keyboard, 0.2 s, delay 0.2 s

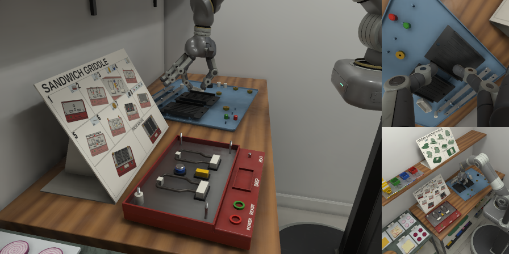R 32 317 1064, -6 100 -2, -96 -7 -26, 29, tips 0 -27 176, 30 122 159, 0 25 178, -30 122 159. Base. Camera 1301, 1 42 91, 100 -3 0

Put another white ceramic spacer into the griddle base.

> a10 w54 e6
